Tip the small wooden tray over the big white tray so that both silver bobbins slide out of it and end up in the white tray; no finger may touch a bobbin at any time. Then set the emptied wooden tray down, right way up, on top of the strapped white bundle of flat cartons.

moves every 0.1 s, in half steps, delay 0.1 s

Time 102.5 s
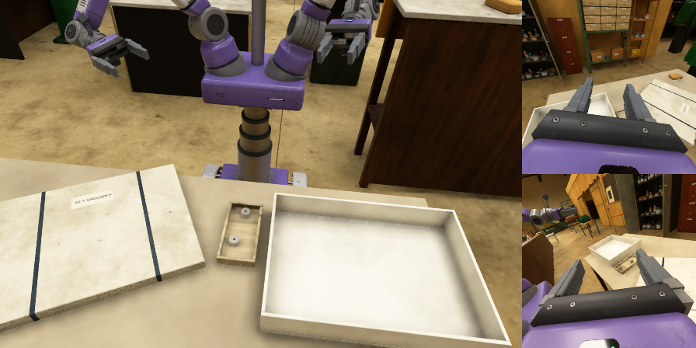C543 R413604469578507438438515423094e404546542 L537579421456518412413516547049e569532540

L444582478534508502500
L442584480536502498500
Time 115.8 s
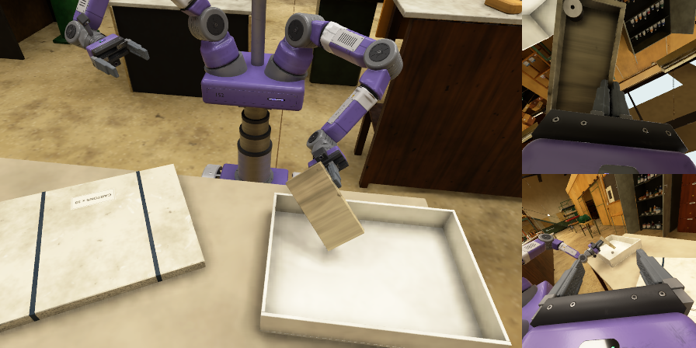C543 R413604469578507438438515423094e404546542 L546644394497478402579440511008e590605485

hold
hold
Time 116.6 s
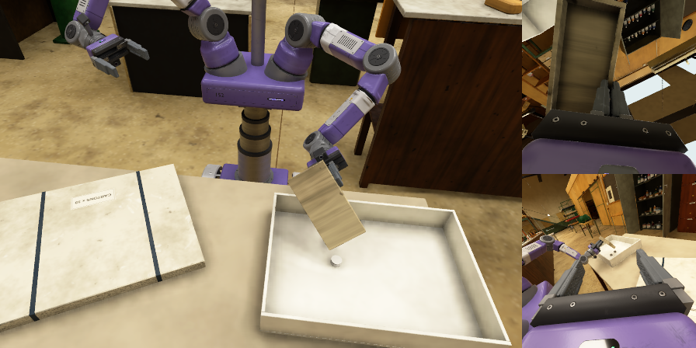C543 R413604469578507438438515423094e404546542 L546644395501475403581443515008e590608485

L450492510494516474500
L444492512492516470500
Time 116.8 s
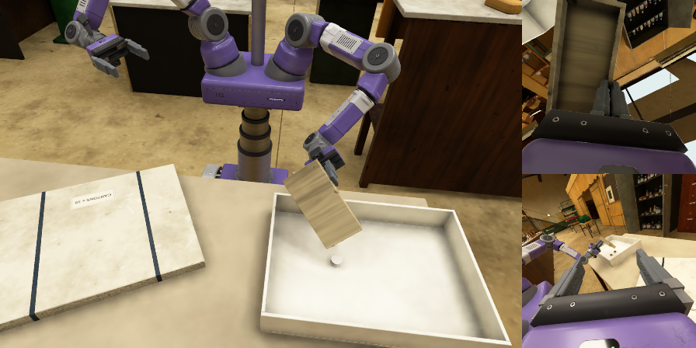C543 R413604469578507438438515423094e404546542 L542643396494474404576437513008e589607484

L442492514490516470500e476478484
L438494514492518470500e474476484
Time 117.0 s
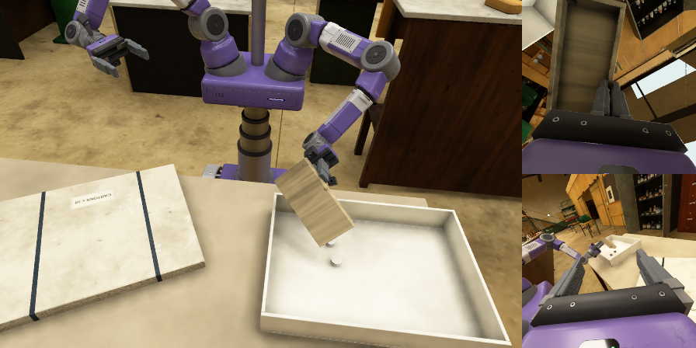C543 R413604469578507438438515423094e404546542 L536642397485473405569429510008e588605483

L434496514492518470500
L434500516492516468500
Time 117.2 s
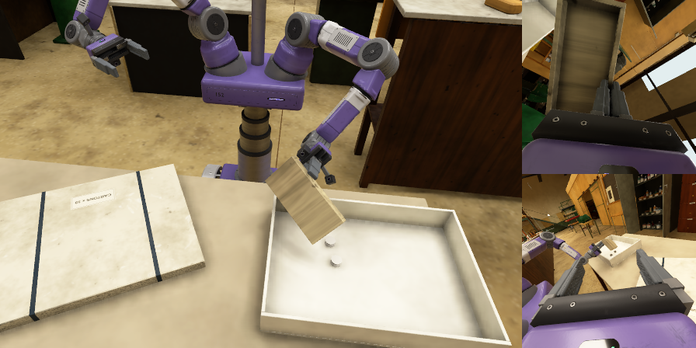C543 R413604469578507438438515423094e404546542 L529642398475472407561421507008e585602481

L432500518492518468500
L430502518492518470500
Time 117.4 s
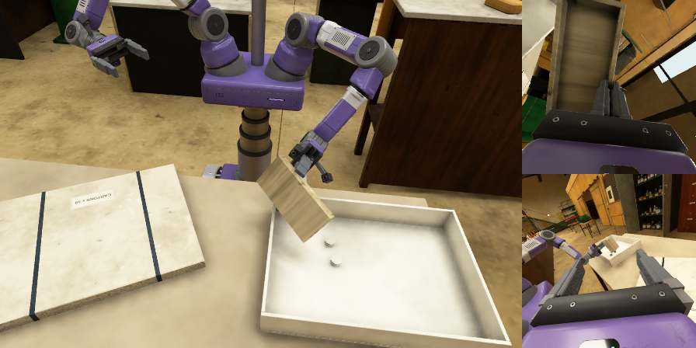C543 R413604469578507438438515423094e404546542 L522642400466474410551414506008e582600480

L430502518492518470500
L430502520492516470500
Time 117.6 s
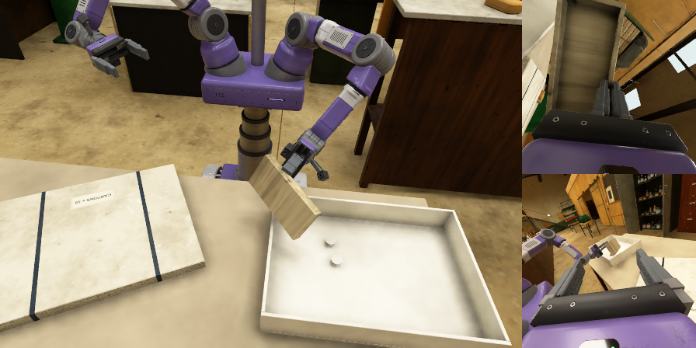C543 R413604469578507438438515423094e404546542 L512643403454477414538408505008e578597478

L430504520492516470500
L428508520492518468500
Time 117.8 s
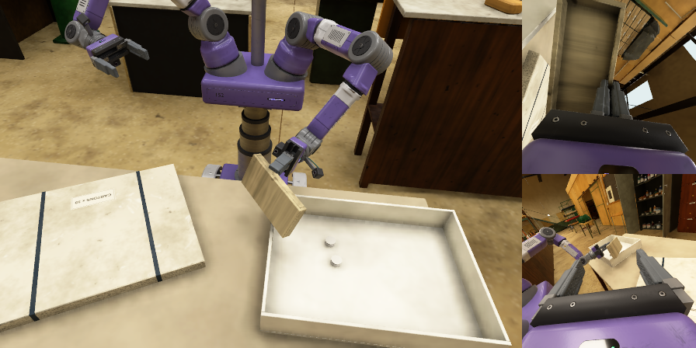C543 R413604469578507438438515423094e404546542 L506643404448479417530405505008e576596477

L428508520492518468500
L428508520492518470500
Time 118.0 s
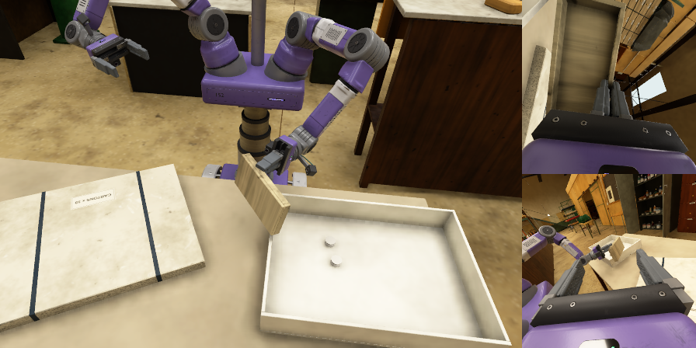C543 R413604469578507438438515423094e404546542 L498644407440484421518402506008e572594476

L428508522492518470500e456474490
L430510522492516470500e454470492
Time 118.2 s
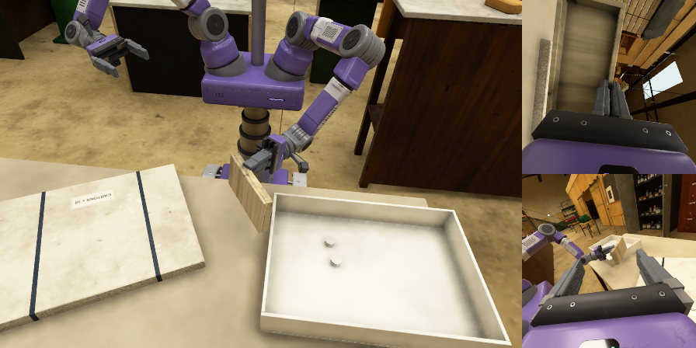C543 R413604469578507438438515423094e404546542 L490645409434490426507401508008e568591475

L430512522492516470500
L430512520492518468500
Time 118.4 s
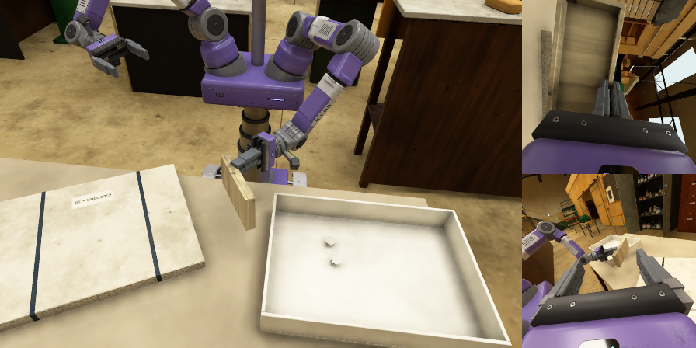C543 R413604469578507438438515423094e404546542 L482647411428496431495401510008e563588474

L430510520492518468500
L432510522490516470500
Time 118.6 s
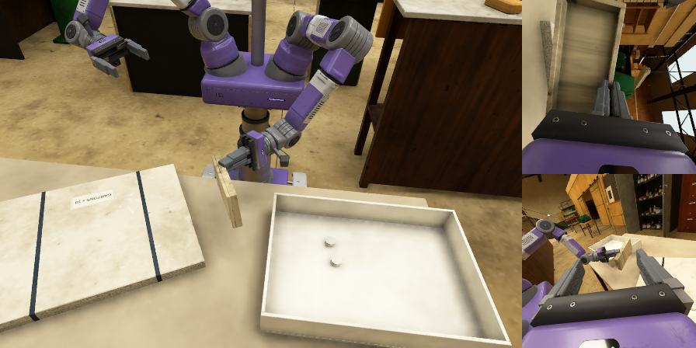C543 R413604469578507438438515423094e404546542 L474648414423504436484402514008e558586473

L434514522492516470500
L434514520492518468500
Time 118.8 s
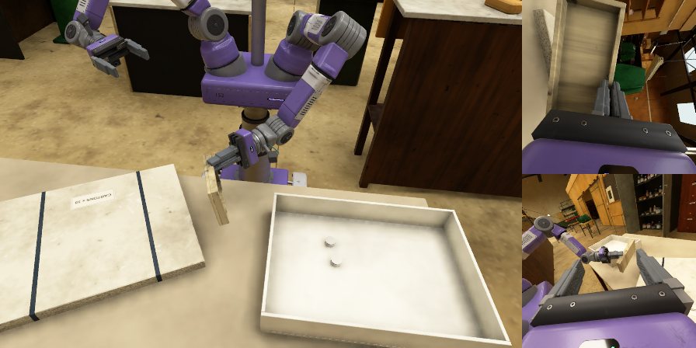C543 R413604469578507438438515423094e404546542 L466650416420511441473405518008e552583473

L434514520492518468500
L436514522492516470500
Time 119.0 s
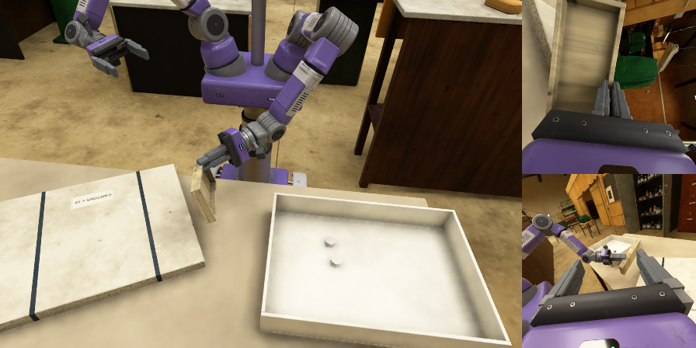C543 R413604469578507438438515423094e404546542 L459651418418520446463410523008e547580473

L438516522492516470500
L440516520492518470500
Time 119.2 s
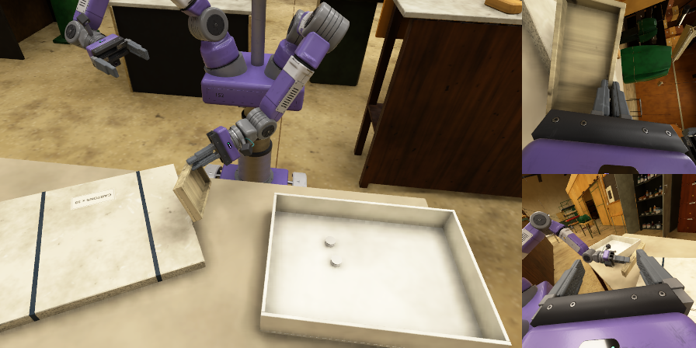C543 R413604469578507438438515423094e404546542 L452653421418528451454415527008e540578474

L442516520492518468500
L444516518490516468500
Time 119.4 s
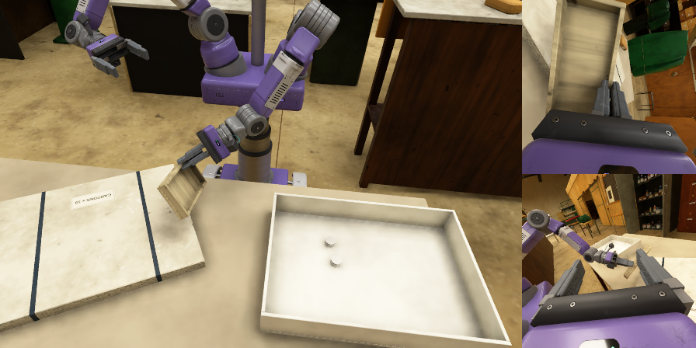C543 R413604469578507438438515423094e404546542 L445655423418537456447422533008e534577474

L444514518490516470500
L446516518492518470500
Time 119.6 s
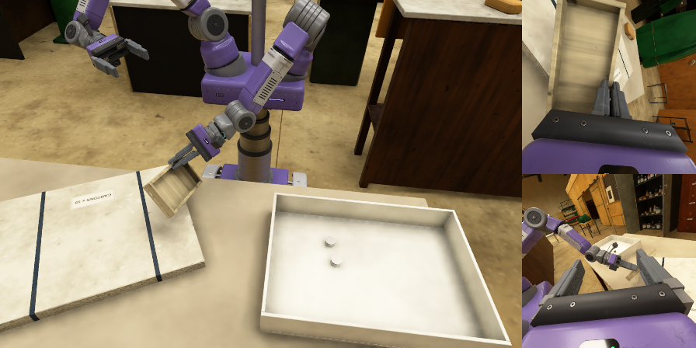C543 R413604469578507438438515423094e404546542 L438657425421546460440430539008e527575476

L450516518492518470500
L452516518492516470500
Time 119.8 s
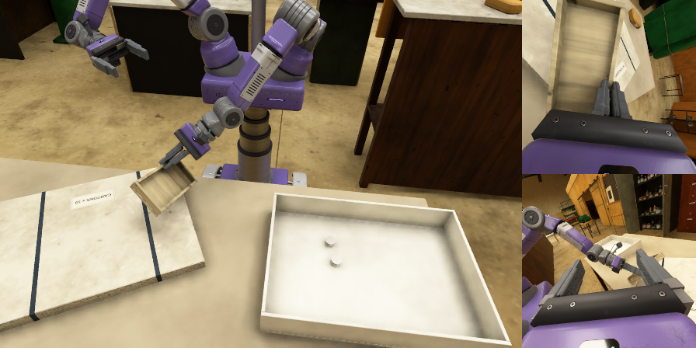C543 R413604469578507438438515423094e404546542 L432660427424554464435439545008e522575477

L452516516490516468500
L454518514490518468500
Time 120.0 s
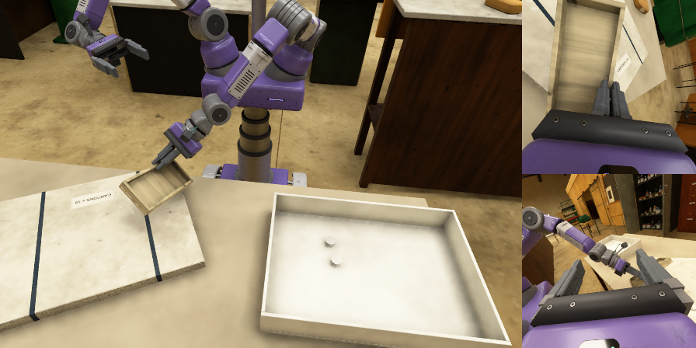C543 R413604469578507438438515423094e404546542 L425662430430564468431451552008e514577479

L458518514492518470500
L462518512492516470500
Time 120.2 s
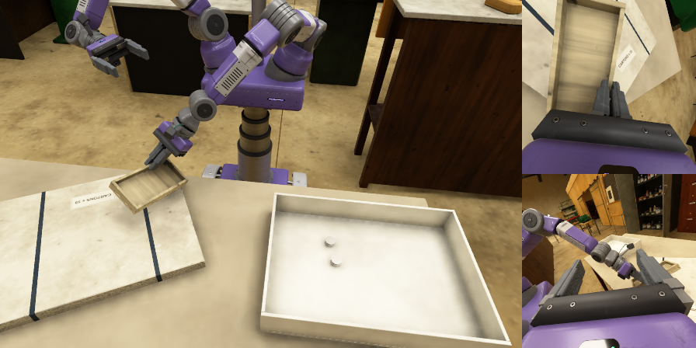C543 R413604469578507438438515423094e404546542 L421664431435570470429459557008e513579478

L464518512492516470500
L466518512490518470500
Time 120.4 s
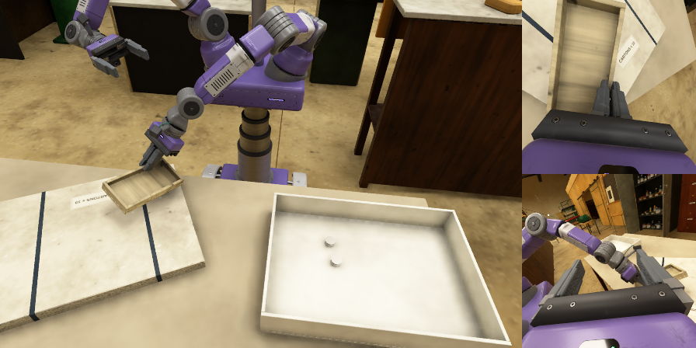C543 R413604469578507438438515423094e404546542 L417666432442577472429469563008e509584478

L470520508490518470500
L472522508490516470500
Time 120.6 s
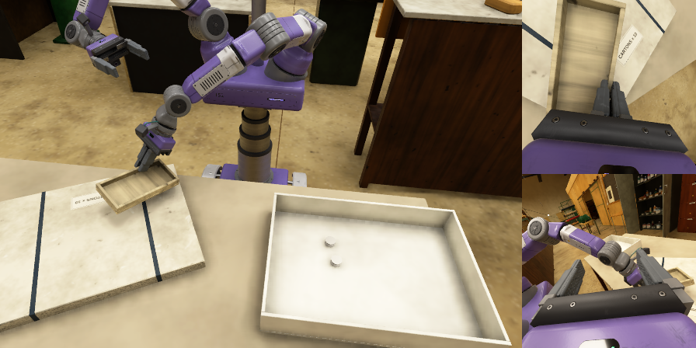C543 R413604469578507438438515423094e404546542 L413669434450583474430479568008e503589480

L476526508492516472500
L480532506494512478500
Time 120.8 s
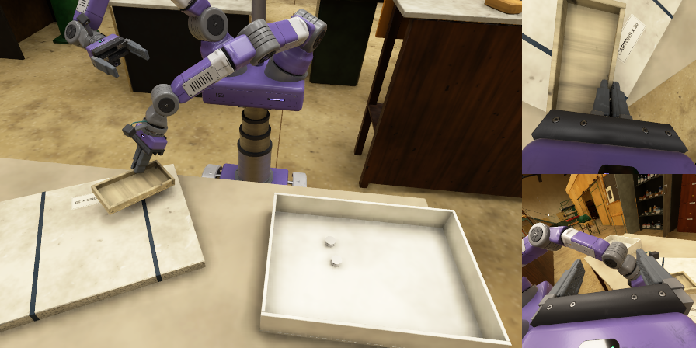C543 R413604469578507438438515423094e404546542 L410672435459587475433490573008e497594483

L484536504494508486500
L490532500
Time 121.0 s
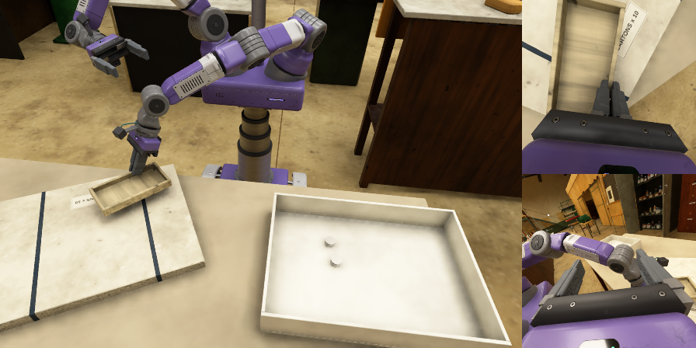C543 R413604469578507438438515423094e404546542 L408675436466591475436497577008e491600486

L496524498498500498500
L500512500498500500500
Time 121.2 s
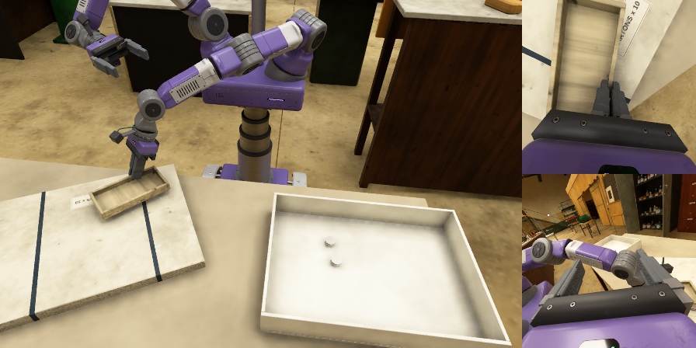C543 R413604469578507438438515423094e404546542 L407680436468591475438499578008e488605488

hold
L500496496498500500500
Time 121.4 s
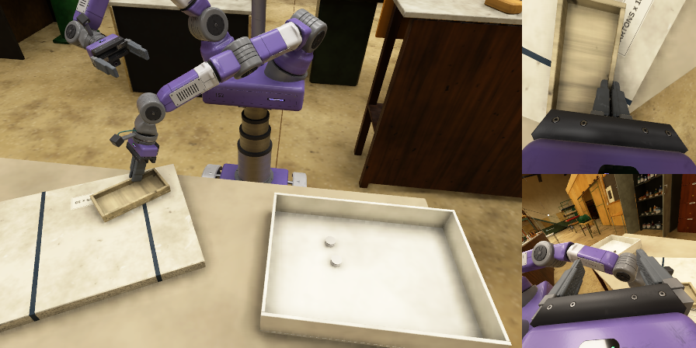C543 R413604469578507438438515423094e404546542 L407682436468591475438500578008e487607489

hold
hold
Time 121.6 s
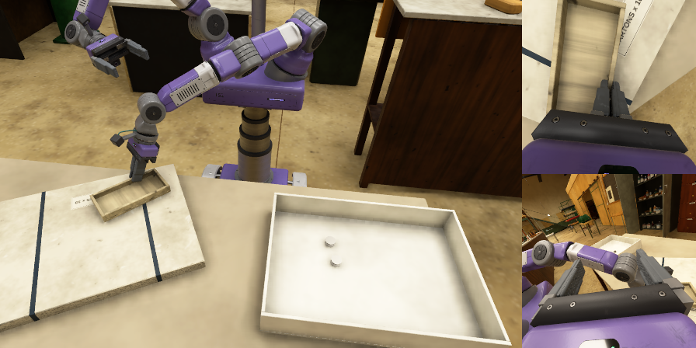C543 R413604469578507438438515423094e404546542 L407681436468591475438500578008e487607489

hold
L500496500
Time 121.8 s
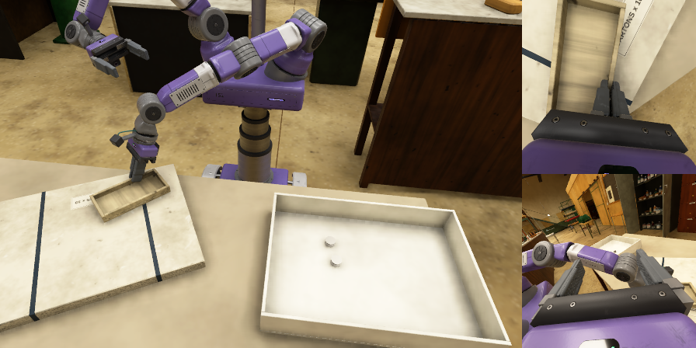C543 R413604469578507438438515423094e404546542 L407681436468591475438500578008e487607489

L500498500
L500504498
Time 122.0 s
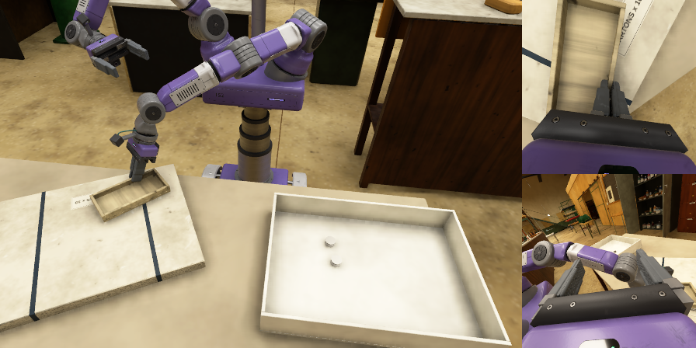C543 R413604469578507438438515423094e404546542 L407681436468591475438500578008e487607489

L500506498
hold
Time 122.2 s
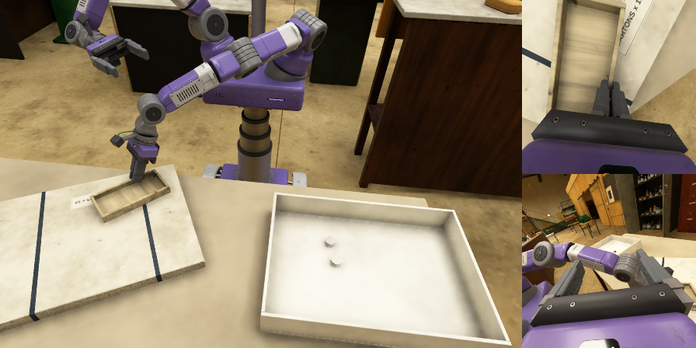C543 R413604469578507438438515423094e404546542 L407682436468591475438500578008e487607489

hold
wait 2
L498500500500500500540
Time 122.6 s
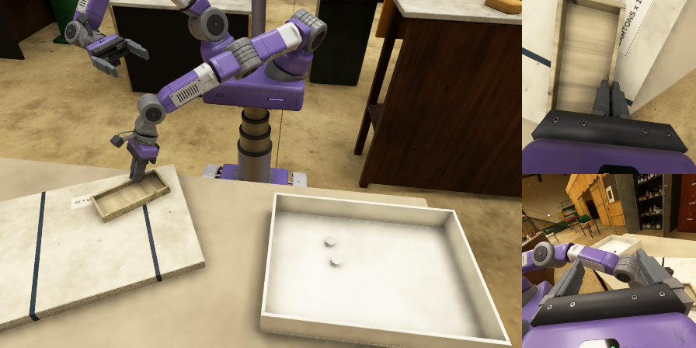C543 R413604469578507438438515423094e404546542 L407682436468591474438500578008e487608489

L500500500500500500540
L500498502500500500540
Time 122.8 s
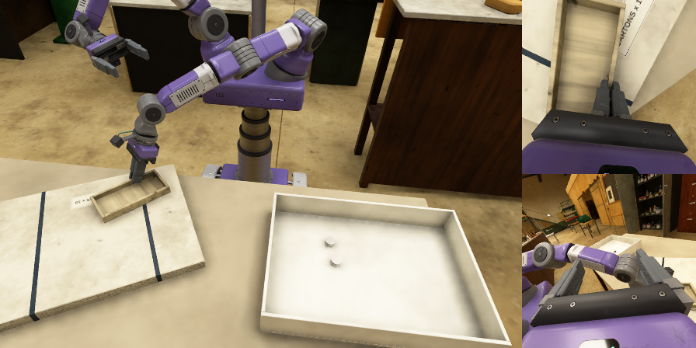C543 R413604469578507438438515423094e404546542 L407682436468591475438500578008e486608489

L502498502500500500540
L502498502500500500540
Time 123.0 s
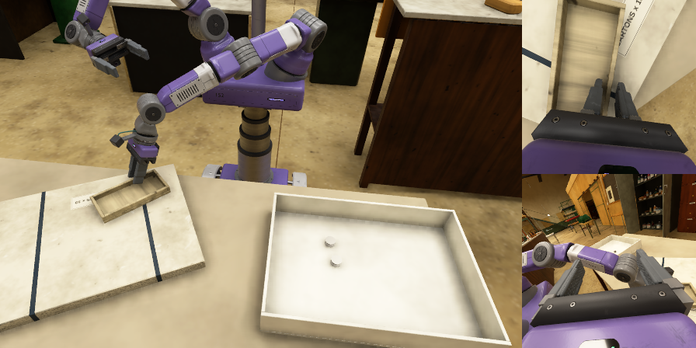C543 R413604469578507438438515423094e404546542 L407682436468591474438500578033e487608489

L502494500500500500540
L504484504500500500540
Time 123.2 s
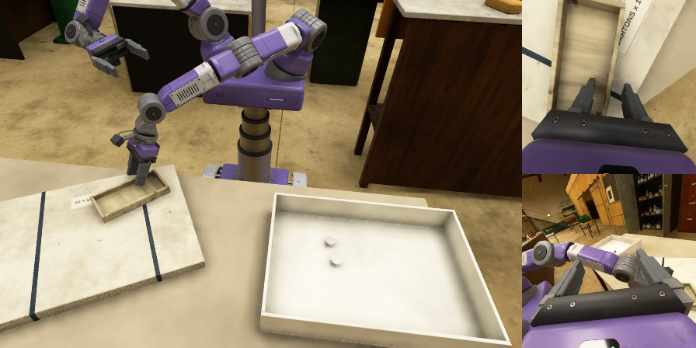C543 R413604469578507438438515423094e404546542 L407681436468591474438500578056e487607489

L510468510500500500531
L520446516
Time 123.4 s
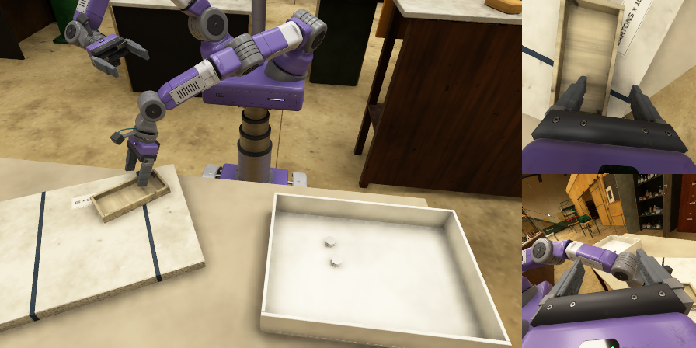C543 R413604469578507438438515423094e404546542 L408679437468591474438500578085e488605488

L526428520
L528424520
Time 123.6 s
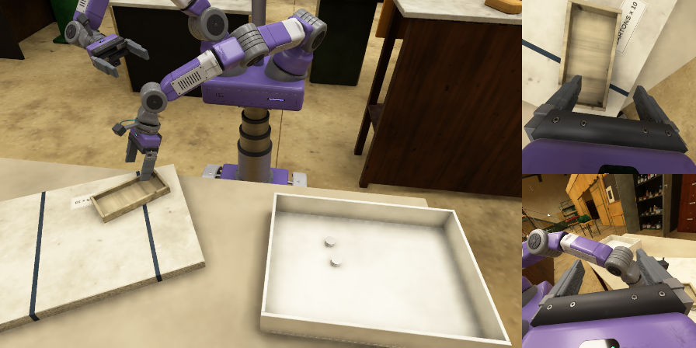C543 R413604469578507438438515423094e404546542 L410672439468591474438500578094e491597486

L526432520
L518448516
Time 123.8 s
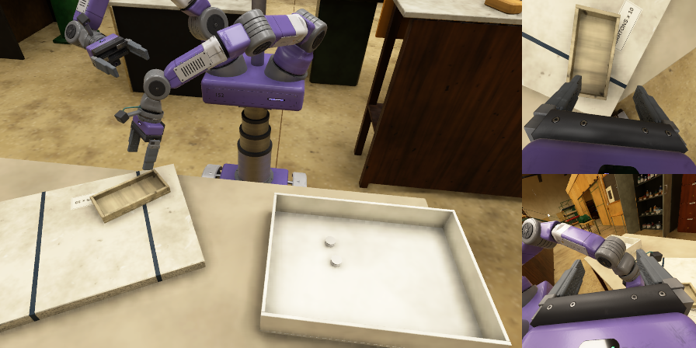C543 R413604469578507438438515423094e404546542 L413664441468591474438500578094e496587485

L512464510
L506482506
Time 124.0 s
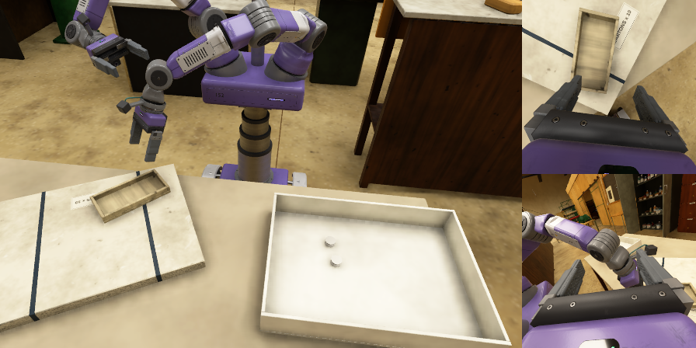C543 R413604469578507438438515423094e404546542 L415659442468591474438500578094e499581485

L502494502
hold
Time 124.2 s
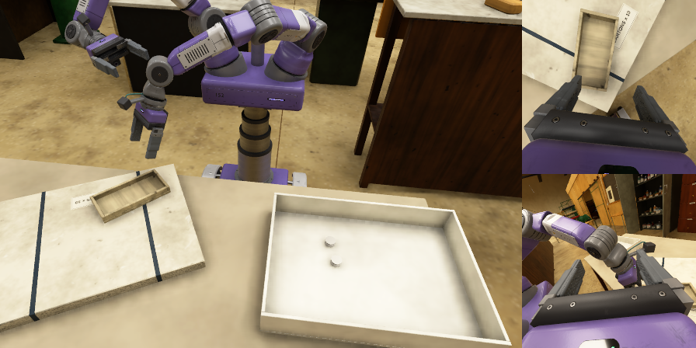C543 R413604469578507438438515423094e404546542 L416657443468591474438500578094e500580485

hold
hold
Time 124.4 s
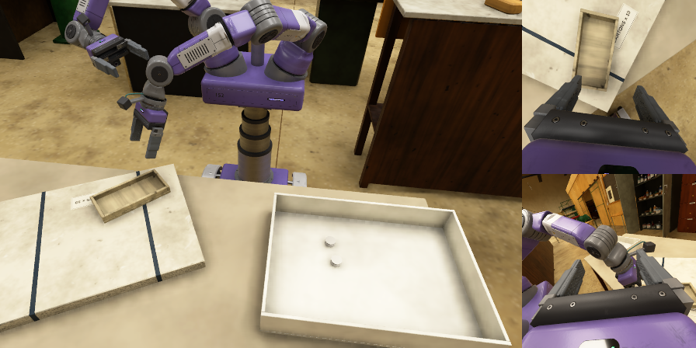C543 R413604469578507438438515423094e404546542 L416657443468591474438500578094e500579485

hold
hold
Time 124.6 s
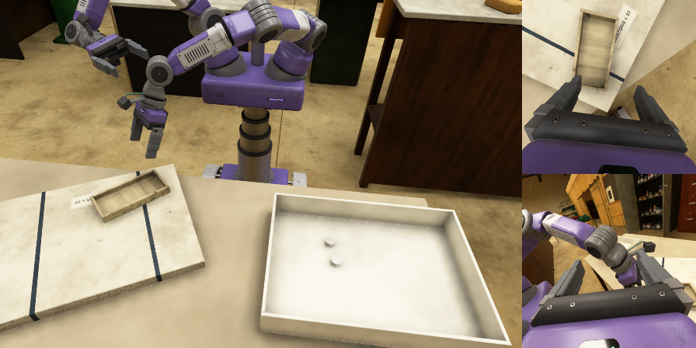C543 R413604469578507438438515423094e404546542 L416657443468591474438500578094e500580485

hold
hold
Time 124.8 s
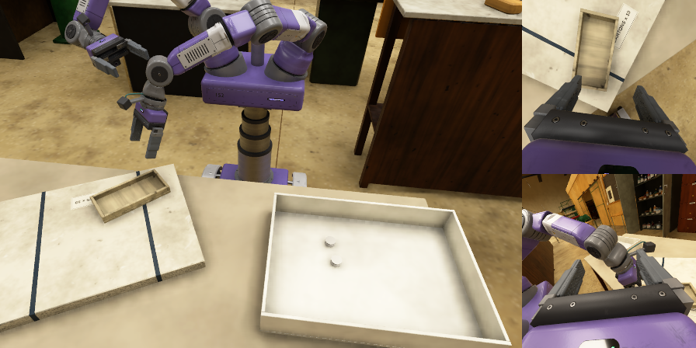C543 R413604469578507438438515423094e404546542 L416657443468591474438500578094e500580485

hold
hold
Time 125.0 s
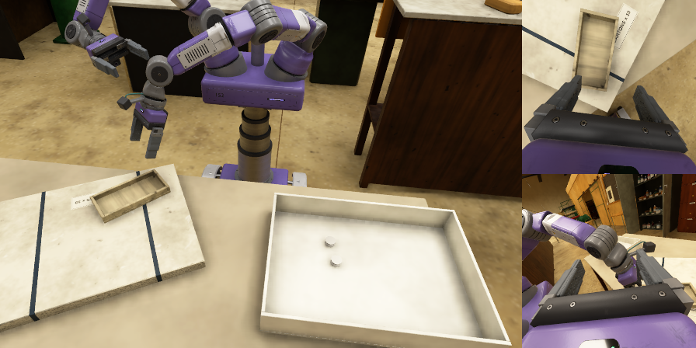C543 R413604469578507438438515423094e404546542 L416657443468591474438500578094e500580485

done
